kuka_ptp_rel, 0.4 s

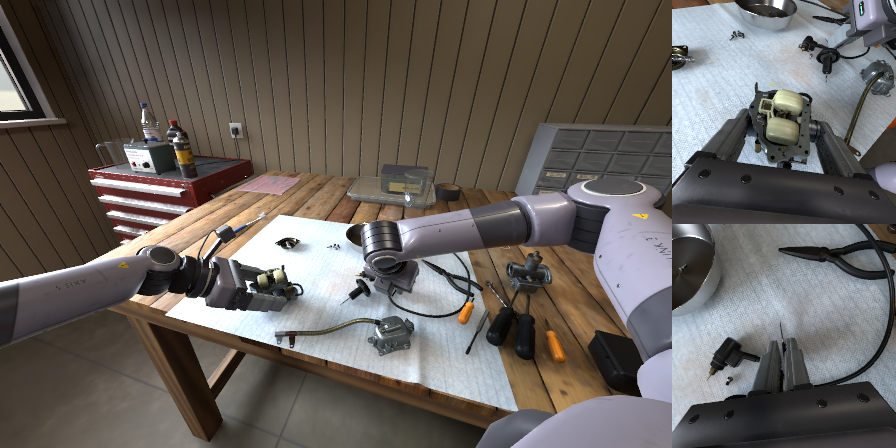R joints 102 56 -113 114 -118 93 122, 453 -366 19, 26 -49 -83, -88 -47 0, 10. L joints 95 5 -117 58 -13 38 -76, 549 -106 41, 3 -82 -57, -100 -3 0, 81. Torso joints 370. Camera 139 -43 403, 78 -41 -47, -47 -88 0

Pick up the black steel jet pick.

R: PTP_REL {A1 -0.04, A2 -0.06, A3 0.00, A4 0.08, A5 -0.18, A6 0.07, A7 0.17}
R: GRIP(5.0)
L: GRIP(71.0)
